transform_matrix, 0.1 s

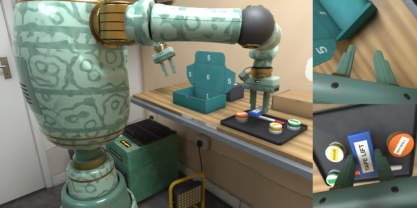R 526 -358 90, -1 -1 -100, -5 100 -1, 33. L 542 161 160, 8 -41 -91, -53 75 -39, 34. Base. Camera -241 -794 396, 55 77 -31, 80 -59 -5
right matrix: -0.999 -0.053 -0.006 0.526 -0.053 0.999 -0.014 -0.358 0.006 -0.014 -1.000 0.090; gripper: 0.033
left matrix: -0.841 -0.534 0.084 0.542 -0.517 0.750 -0.413 0.161 0.157 -0.391 -0.907 0.160; gripper: 0.034
base: 0.000 0.000 0.000

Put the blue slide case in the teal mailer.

right matrix: -0.999 -0.053 -0.011 0.526 -0.053 0.998 -0.014 -0.357 0.012 -0.013 -1.000 0.115; gripper: 0.030
left matrix: -0.715 -0.699 -0.020 0.544 -0.570 0.599 -0.562 0.166 0.404 -0.391 -0.827 0.180
